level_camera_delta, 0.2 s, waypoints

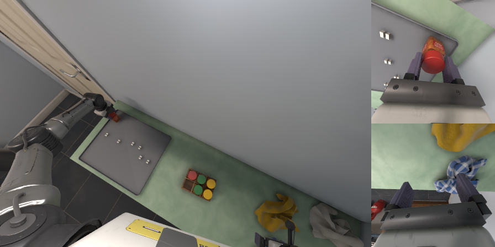R 357 716 -265, 0 100 0, 97 0 -26, 94. L -491 795 378, 0 100 0, 27 0 96, 47. Base. Head 15 69. Camera 884, 0 93 36, 100 0 0

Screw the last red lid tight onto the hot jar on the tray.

R501499499500500500500 L501514498500545500490 B500500500 E500500
